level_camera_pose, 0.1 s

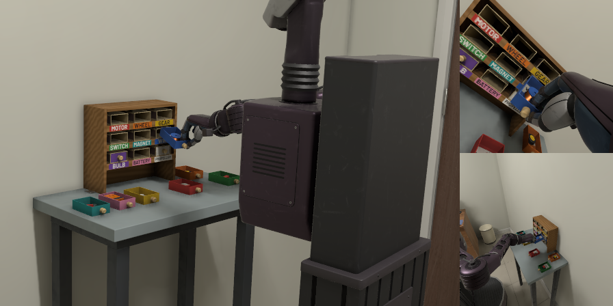R -95 322 1671, -40 82 41, -56 -57 60, 0, tips 12 34 104, 20 44 105, 6 43 106, -9 36 47, -18 35 42. Base. Camera 1297, 1 20 98, 100 -5 0
R476580668460582541444443560000t500500500i500500500m500500500r500500500l500500500 B500500500

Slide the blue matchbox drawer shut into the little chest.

R475580669463585538447447566000t501514495i498493497m499494497r500499500
